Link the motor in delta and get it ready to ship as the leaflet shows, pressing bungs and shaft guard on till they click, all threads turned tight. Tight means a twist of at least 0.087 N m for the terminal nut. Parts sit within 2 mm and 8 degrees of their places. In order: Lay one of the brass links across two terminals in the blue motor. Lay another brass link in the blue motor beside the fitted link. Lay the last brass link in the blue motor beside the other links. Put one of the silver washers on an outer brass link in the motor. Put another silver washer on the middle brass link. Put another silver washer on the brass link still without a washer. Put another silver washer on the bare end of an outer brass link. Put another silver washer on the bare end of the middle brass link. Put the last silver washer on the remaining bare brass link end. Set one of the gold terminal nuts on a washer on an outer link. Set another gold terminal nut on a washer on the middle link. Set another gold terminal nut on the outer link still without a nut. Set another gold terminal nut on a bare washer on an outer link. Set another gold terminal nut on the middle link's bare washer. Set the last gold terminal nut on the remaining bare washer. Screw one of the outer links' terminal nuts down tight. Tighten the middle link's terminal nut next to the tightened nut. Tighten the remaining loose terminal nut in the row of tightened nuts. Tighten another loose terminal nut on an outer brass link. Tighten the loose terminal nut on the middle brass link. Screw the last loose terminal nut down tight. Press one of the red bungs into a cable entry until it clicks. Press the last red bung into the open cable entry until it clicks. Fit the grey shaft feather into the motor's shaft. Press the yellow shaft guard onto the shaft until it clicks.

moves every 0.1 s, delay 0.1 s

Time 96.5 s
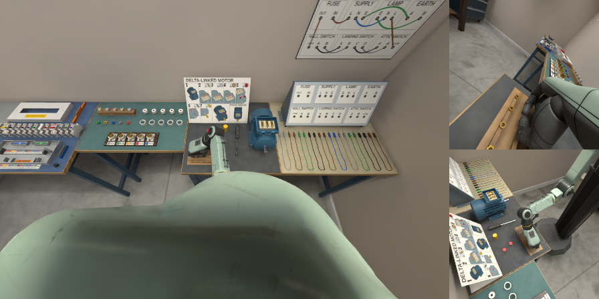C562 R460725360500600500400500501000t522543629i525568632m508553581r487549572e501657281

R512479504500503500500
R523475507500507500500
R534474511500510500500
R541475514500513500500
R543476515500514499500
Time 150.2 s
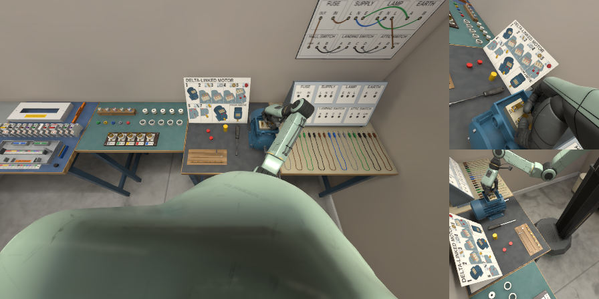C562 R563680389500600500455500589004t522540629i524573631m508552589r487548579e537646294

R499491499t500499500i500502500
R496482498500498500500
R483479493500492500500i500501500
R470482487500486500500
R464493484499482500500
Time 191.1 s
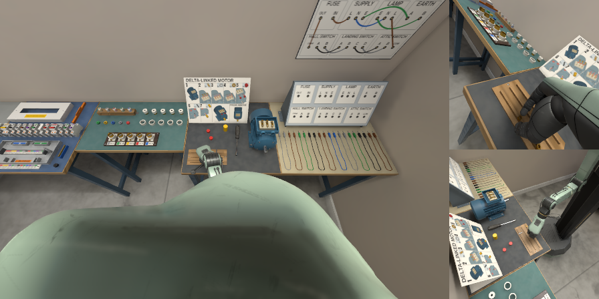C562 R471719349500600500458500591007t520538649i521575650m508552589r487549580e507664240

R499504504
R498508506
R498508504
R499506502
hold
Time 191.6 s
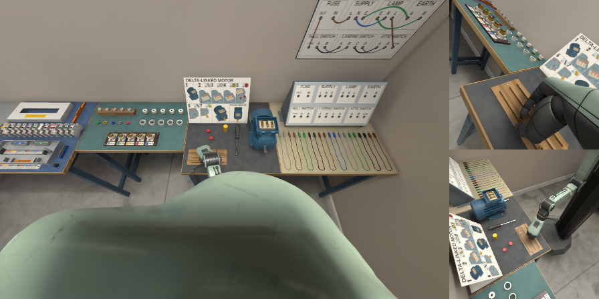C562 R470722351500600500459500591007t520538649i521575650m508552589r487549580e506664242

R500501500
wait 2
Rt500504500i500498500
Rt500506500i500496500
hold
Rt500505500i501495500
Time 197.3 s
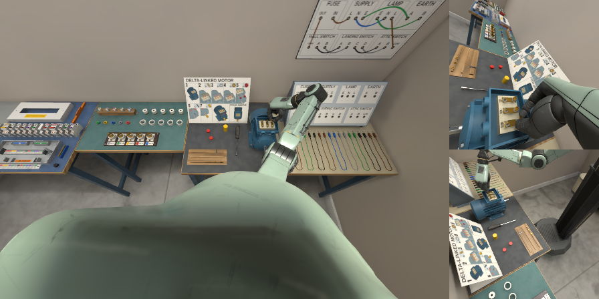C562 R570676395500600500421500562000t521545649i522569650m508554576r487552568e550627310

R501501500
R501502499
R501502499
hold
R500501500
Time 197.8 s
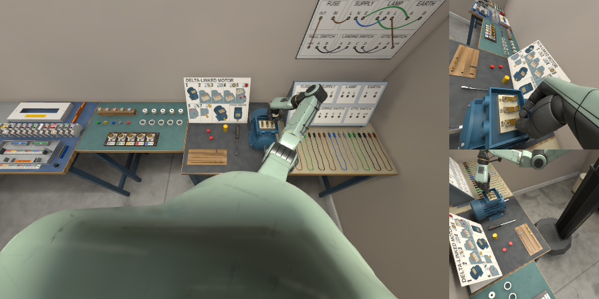C562 R570676395500600500421500562000t521545649i522569650m508554576r487552568e550627310

hold
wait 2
R500501499
hold
hold
R500500501
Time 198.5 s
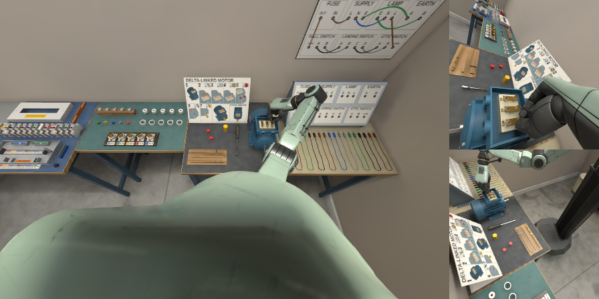C562 R570677395500600500421500562000t521545649i522569650m508554576r487552568e550627309

R500502501
R500503500
hold
Rt500509497i501490496
hold
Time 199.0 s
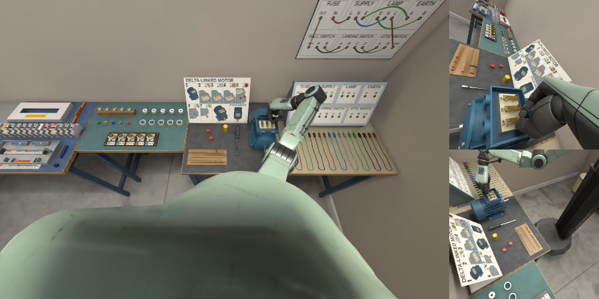C562 R570678395500600500421500562000t521545649i522569650m508554576r487552568e550627309

hold
Rt501507498i501492498
Rt500503499i500498499
Rt501500500i500501500
Rt500499500
Rt500499500
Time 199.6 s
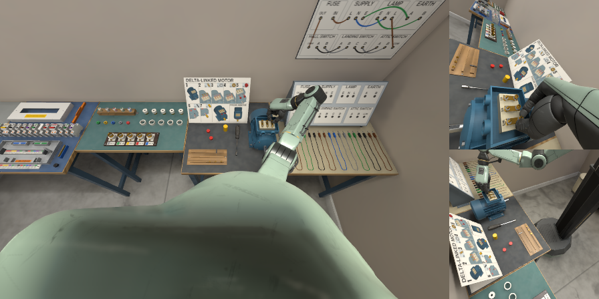C562 R570678395500600500421500562000t520544649i521570650m508554576r487552568e550627309

Rt500499500i500501500
Rt500497500i500503500
Rt500497500
Rt500497500m500500501r500499501
Rt500498500m500498505r500498506
Rm500496507
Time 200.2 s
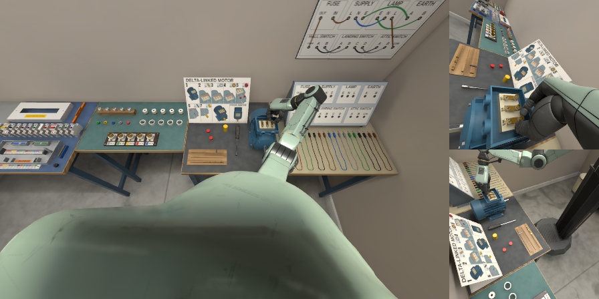C562 R570678395500600500421500562004t520540649i522573650m508554576r487551568e550627309

Rt499499500m500500506r500499507
Rm500500504r500499506
Rm500500503r500499505
Rm500500503r500499503
R500498500t500499500i499501500m500500503r500500502
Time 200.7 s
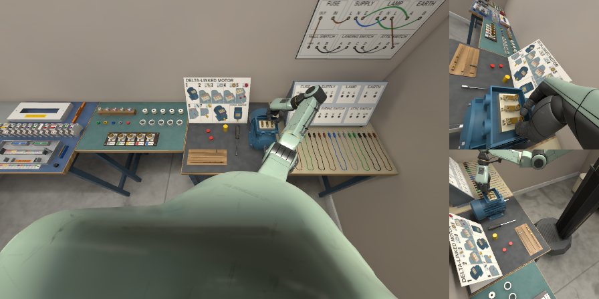C562 R570678395500600500421500562005t519539649i522574650m508552584r487549578e550627309

R499491500m499500503r500500501
R496484498t500499500m499500503
R485484492500502500500
R474486487500504500500m500501502
R467489484500504500500
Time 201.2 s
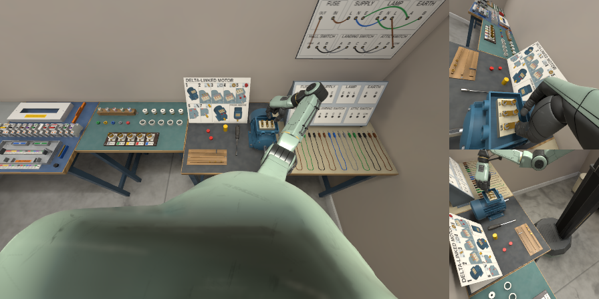C562 R567672394500600501422500563006t519538649i521575650m508552589r487548580e547630308

R461494481500505500500
R457501478499506500500
R456510477499506501500
R456517477499506501500
R456521478499505501500
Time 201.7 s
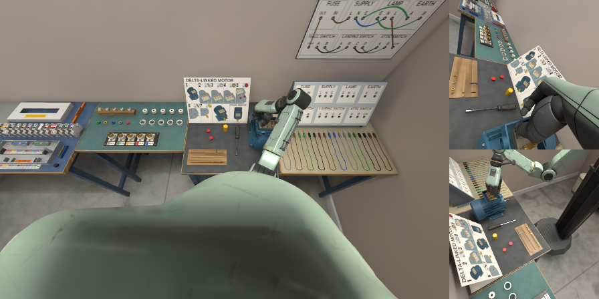C562 R546671383501600501429500571007t519538649i521575650m508553590r487548580e533646295

R458524478500505501500
R459526479500506500500
R459527479500506500500
R460528479500505501500
R461529480500505501500
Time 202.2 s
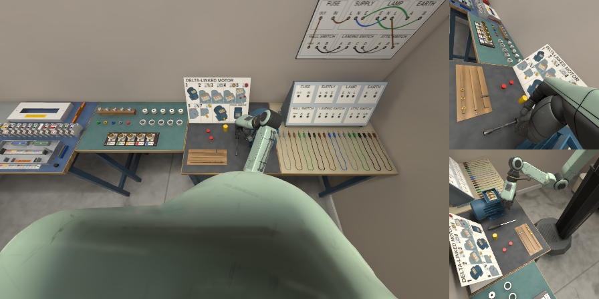C562 R523684371501600500438500578007t519538649i521575650m508553590r487548580e517658276

R461529480500505500500
R461529480500505500500
R462529480500505501500
R462529480500505501500
R461529480501505500500
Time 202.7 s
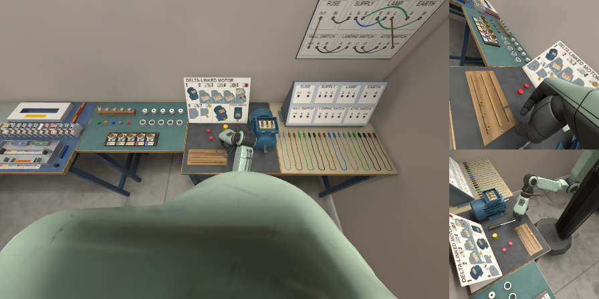C562 R501700360500600500446500584007t519538649i521575650m508553590r487548580e508663255

R462528480501505500500
R464527481500505501500
R470524485500504501500
R482520493
R493515499
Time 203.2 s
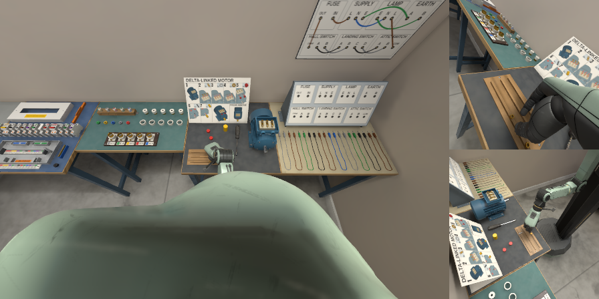C562 R482715350500600500454500589007t519538649i521575650m508553590r487548580e506664240

R498508501
hold
hold
R498503503500502500500
R497507506500504500500
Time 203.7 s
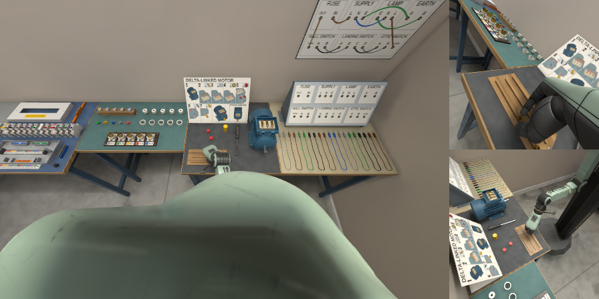C562 R480719350500600500454500589007t519538649i521575650m508553590r487548580e506664239

R498508505500503500500
R499507503
R500504501501501500500
hold
hold
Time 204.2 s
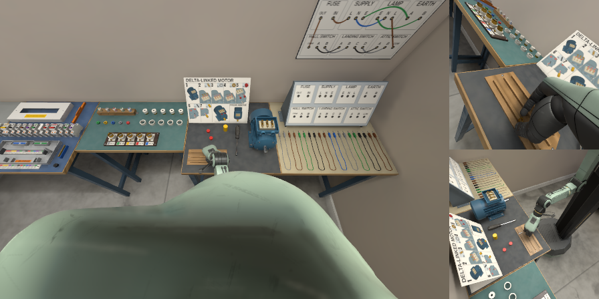C562 R479723352500600500458500591006t519538649i521574650m508553590r487548580e506664241

hold
Rt500502500i500499500
Rt500506500i500495500
hold
Rt500505500i501494500
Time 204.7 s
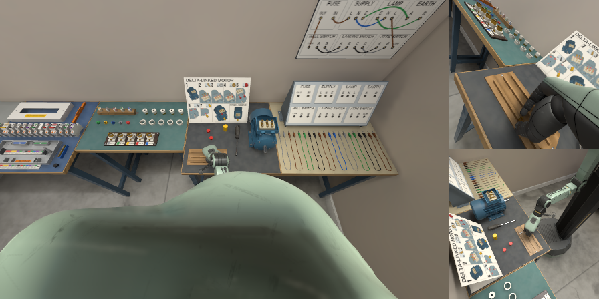C562 R479723352500600501458499591004t519540649i521574650m508553590r487548580e506664240

Rt500500499i501494500
Ri501495500
Rt500503499i500498499
Rt501509498i501496498m500500498r500500499
Rt501513497i501492497m500499496r500500496
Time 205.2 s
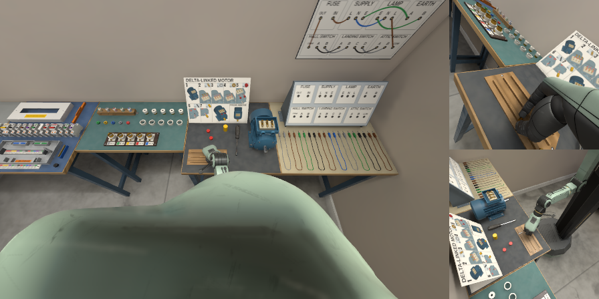C562 R479722352500600501458499591000t519541649i522568651m508553590r487548580e506664240

Ri502490497
Rm500500496r500500496
Rm500500496r500500497
Rm500500496r500500497
R499501500m500500496r500501497
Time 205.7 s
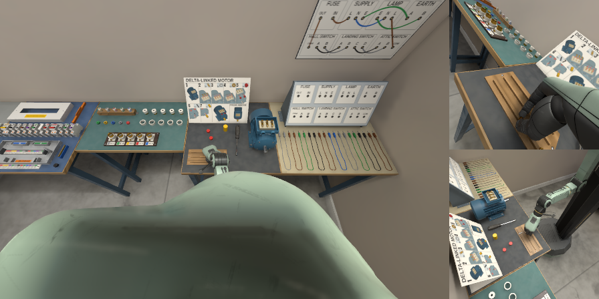C562 R479723352500600501458499591000t520543649i522568650m508552584r487549574e506664240

hold
R500500500m500500496r500501497
R500494500
R501486501m500500497r500501497
R507480504500498500500t502510497m500501498
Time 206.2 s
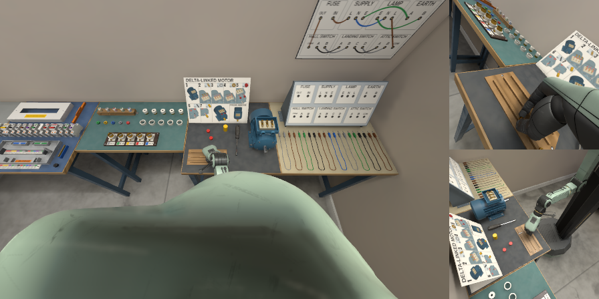C562 R479721351500600501458499591000t519544648i522568650m508552578r487550570e506664240

R515476508500496500500
R523475511500495500500m500502498r500501499
R528477513500494500500
R529477514500493500500
R529478514500493500500
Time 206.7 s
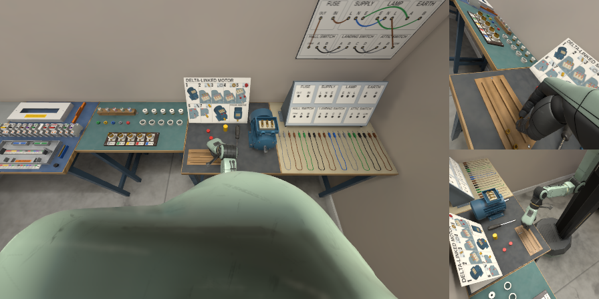C562 R488709356500600501451499587000t519544648i522568650m508554576r487551568e506664246

R530478514500494500500
R530478514500494500500
R529477514500493500500
R529477514500493500500
R530477515500494500500
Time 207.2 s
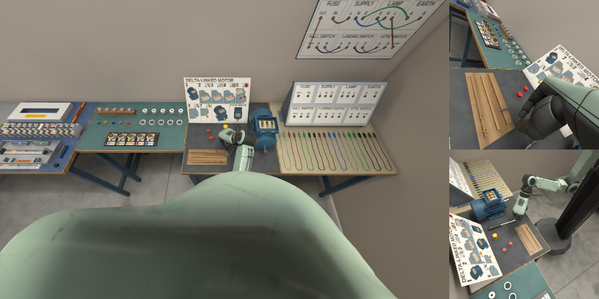C562 R504697364499600502440497580000t519544648i522568650m508555575r487551568e509663260

R530478515500494500500
R529478514500493500500
R530479514500493500500
R531479514500494500500
R530480515500494500500
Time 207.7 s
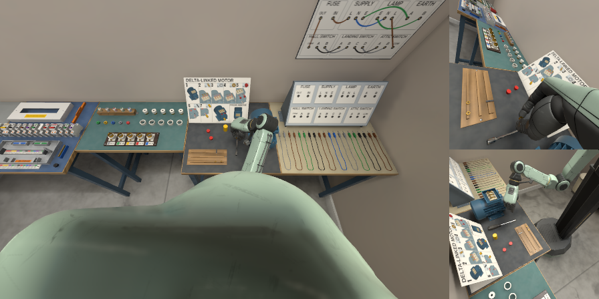C562 R521684372498600503430497572000t519544648i522568650m508555575r487551568e518658277

R530481515500493500500
R532482515500493500500
R533483516500493500500
R533486516500493501500t503510497
R534491516500492501500
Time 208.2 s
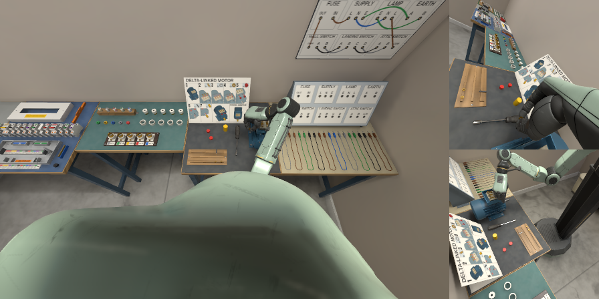C562 R538674380497600503422496562000t519544648i522568650m508555575r487551568e530649292

R534496516501492500500
R529500514501494500500
R524504511501495500500
R513508506
R504510502
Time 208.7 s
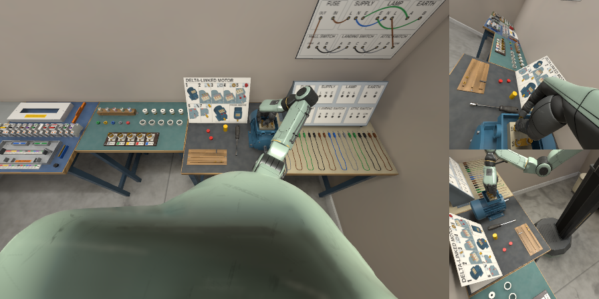C562 R555673388494600503414494551000t521544649i522568650m508555575r487551568e542636304

R500507500500500499500
hold
hold
R500501500
R501503500
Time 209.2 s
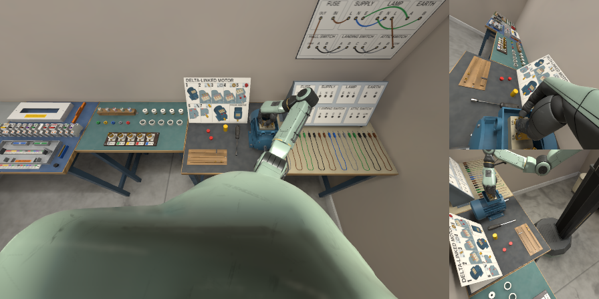C562 R556675388495600503414494550000t521544649i522568650m508555575r487551568e543636304

hold
R500501501
hold
R499501500
hold
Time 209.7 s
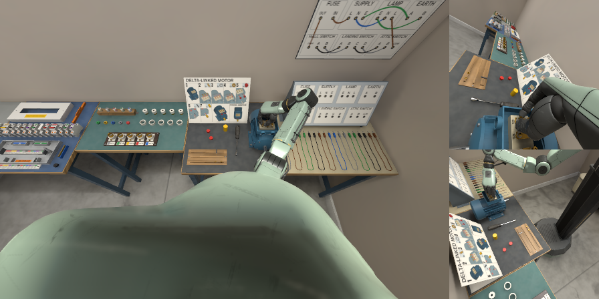C562 R556676389495600503414494550000t521544649i522568650m508555575r487551568e543635305

hold
R500500499
R501501499
hold
hold
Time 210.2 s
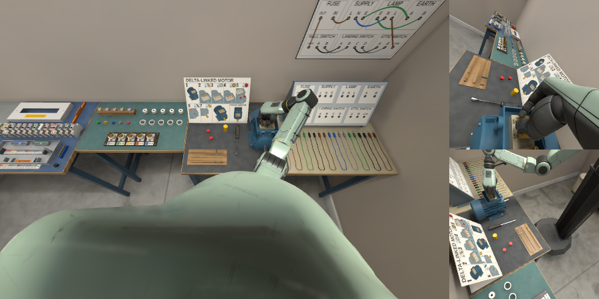C562 R556677388495600503414494550000t521544649i522568650m508555575r487551568e543636304

R500502500
R500503500
hold
R500500500
hold
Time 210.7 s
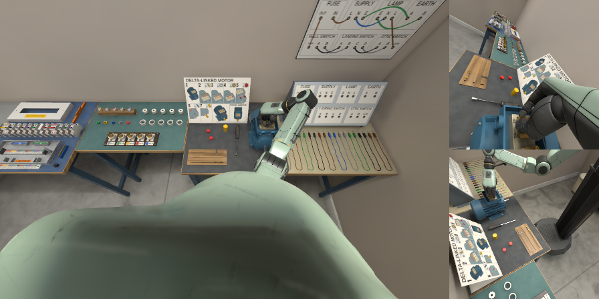C562 R556678389495600503414494550000t521544648i522568650m508555575r487551568e543636304

hold
Rt500505499i500495498
Rt499500500i500499500
Rt500499500i500501500
hold
Rt500499500i500501500
Ri500501500
Rt501496500i500504500
hold
Rt500498500m500499502r500499502
Ri499501500m500498504r500498504
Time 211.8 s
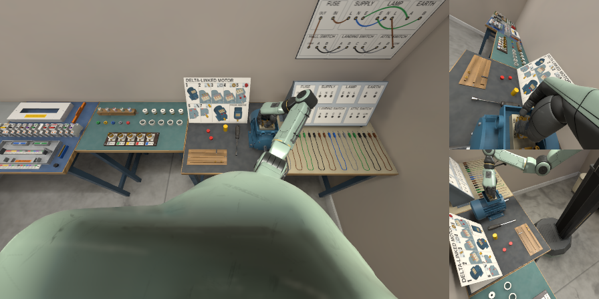C562 R556678389495600503414494550005t521540649i522573651m508555575r487551568e543636304

hold
Rm500500502r500500502
Rm500501501
Rt499499500
Rm500500501
R499495500t499498500i500501500m500500502r500499502
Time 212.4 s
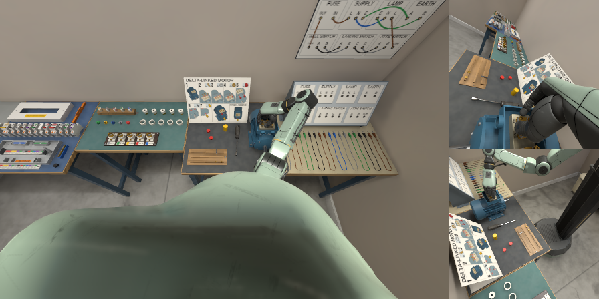C562 R556678389495600503414494550005t521539649i521574651m508553579r487550572e543636304

R498487499500501500500t498497500m500498505r500499505
R489485494500503500500t499499500m500499505r500499506
R476492486500506499500m500499505r500499505
R466498480499508499500m500499504r500499503
R460500476499509500500m500500503r500500502
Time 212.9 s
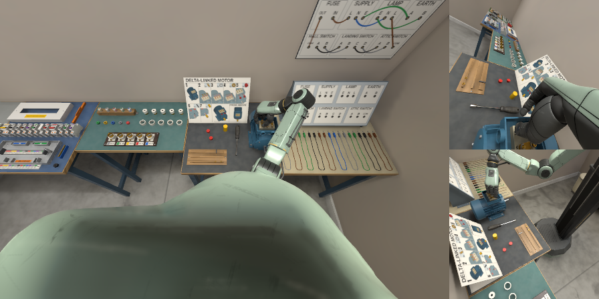C562 R549673384497600503417495556007t519537649i521575651m508552586r487548578e539640300

R457502475499510500500m500501502r500500501
R455507474499511500500m500501502
R455513474499511500500
R457520475499511500500
R459525476499510500500
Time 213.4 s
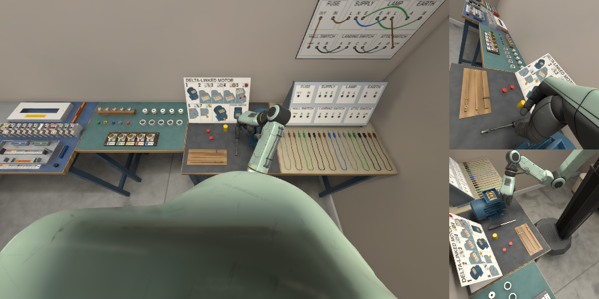C562 R525677371498600503430497572007t519538649i521575651m508552589r487548579e522655282

R462531477499509500500
R465534479499508500500
R467537481499508500500
R468539481500508500500
R468540481500508500500
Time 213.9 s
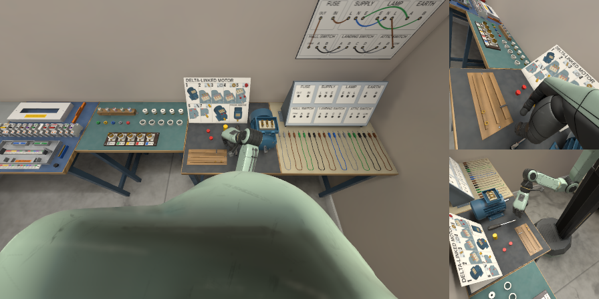C562 R505695359499600500444499583007t519538649i521575651m508552589r487548579e509663259

R469539482500508500500
R471538483500507500500
R474535485500506500500
R483528491500504500500
R492520497
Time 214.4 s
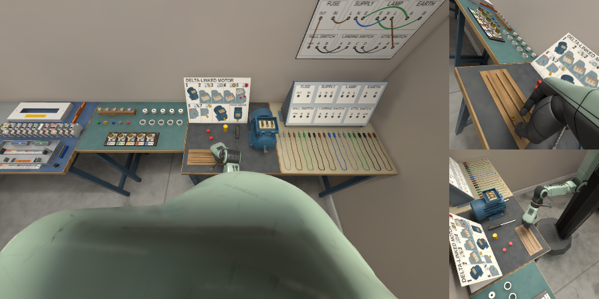C562 R490715350500600500455500589007t519538649i521575651m508552589r487548579e505664240

R497511501
hold
hold
hold
hold
R499504503500502500500
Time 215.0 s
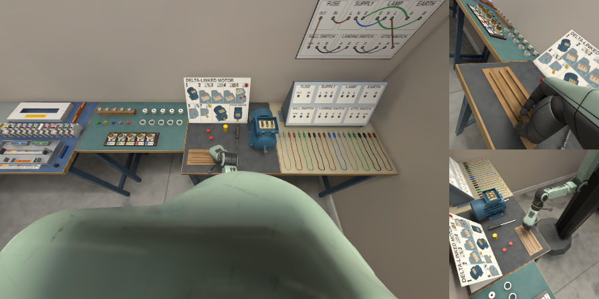C562 R488719350500600500456500590007t519538649i521575651m508552589r487548579e505664239

R497507505
R497508504500502500500
R499507503
hold
hold
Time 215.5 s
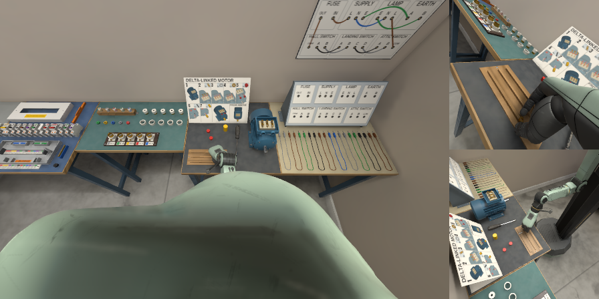C562 R488722351500600500458500591006t519538649i521574651m508552589r487548579e506664240

Ri499501500
hold
Rt500502500i500497500
Rt500505500i500494500
Rt500505500i501494500
Rt500505500i501493500
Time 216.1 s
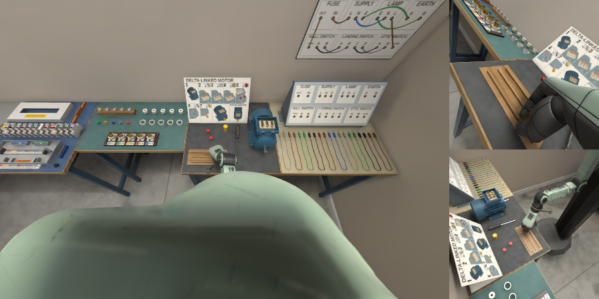C562 R488722352500600500458500591002t519541649i521571651m508552589r487548579e506664240

Rt500502500i501493500
Rt500499500i501493500
Rt500505499i501494498
Rt501509497i501492496m500500497r500500497
Rt502513496i502490495m500500496r500500496
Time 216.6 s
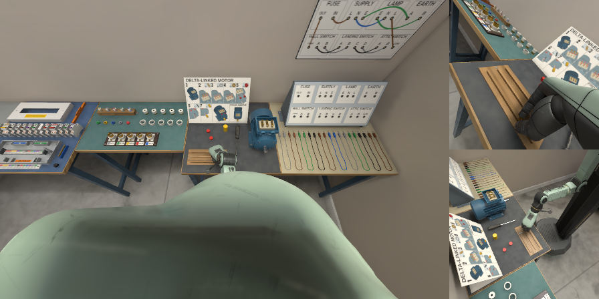C562 R488722352500600500458500591000t519542649i522567651m508552589r487548579e506664240

Rt501512496i502490496
Rt501511497i502488497m500500496r500500497
Rm500500496r500500497
Ri502488496m500500496r500500497
R500500500m500500496r500501497
